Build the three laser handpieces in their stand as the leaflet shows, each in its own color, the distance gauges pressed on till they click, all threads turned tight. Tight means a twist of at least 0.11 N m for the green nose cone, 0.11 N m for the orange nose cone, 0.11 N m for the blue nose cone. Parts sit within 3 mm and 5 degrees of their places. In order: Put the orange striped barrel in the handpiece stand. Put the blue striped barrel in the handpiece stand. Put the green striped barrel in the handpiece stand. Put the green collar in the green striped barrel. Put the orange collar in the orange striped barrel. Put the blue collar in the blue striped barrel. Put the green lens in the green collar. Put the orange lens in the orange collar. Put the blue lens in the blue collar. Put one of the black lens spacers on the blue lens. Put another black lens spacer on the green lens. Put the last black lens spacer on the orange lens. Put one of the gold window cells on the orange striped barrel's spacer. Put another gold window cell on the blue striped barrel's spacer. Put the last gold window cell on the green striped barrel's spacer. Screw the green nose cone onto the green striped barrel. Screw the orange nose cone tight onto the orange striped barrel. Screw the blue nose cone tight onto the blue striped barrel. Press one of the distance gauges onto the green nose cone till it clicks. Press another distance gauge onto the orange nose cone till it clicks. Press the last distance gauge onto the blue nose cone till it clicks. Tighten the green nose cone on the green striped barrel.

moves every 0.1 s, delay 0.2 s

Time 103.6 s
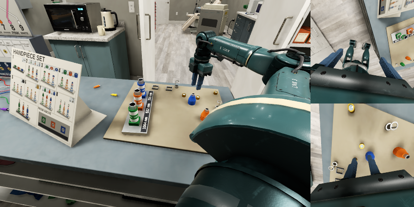C537 R548591401499600500535500406032e583540334 L438514283499600501569500573110e419474212 E453538

R503515501
R500506500500500500500
hold
hold
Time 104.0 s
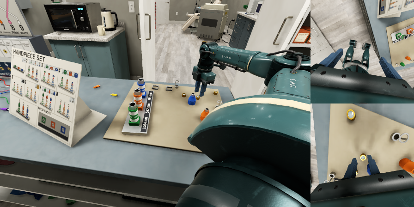C537 R555602403500600500536500407032e583540334 L438514283499600501569500573110e420474212 E453538

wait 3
R499499501
hold
R500500500
hold
hold
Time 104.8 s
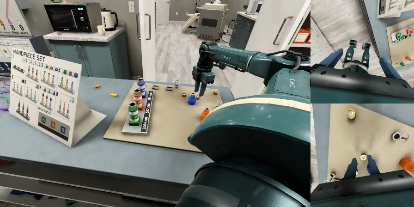C537 R554602403500600500536500407032e583540334 L438514283499600501569500573110e420474212 E453538

R499506498
R499511497
R500513498
R500511499
R500507499
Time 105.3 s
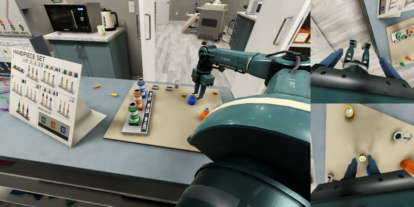C537 R554606402500600500536500407032e583540334 L438514283499600501569500573110e420474212 E453538

hold
hold
R500499501500500500482
R500500501
hold
